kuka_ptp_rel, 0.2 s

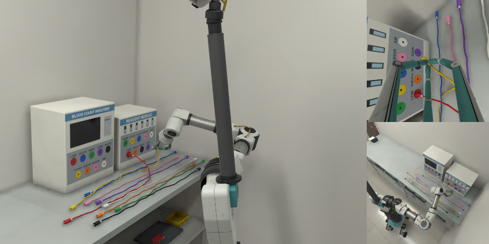R joints 79 111 -57 107 -126 72 68, 453 -767 1013, 42 -69 -59, -21 56 -80, 4, tips 0 -7 198, 7 4 199, -9 5 199. Torso joints 222. Base. Camera -2 1280 1660, 15 -96 -23, -98 -17 6

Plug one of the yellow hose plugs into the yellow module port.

PTP_REL {A1 1.15, A2 3.17, A3 -1.34, A4 0.28, A5 6.53, A6 -7.34, A7 -9.90}
GRIP(0.0)
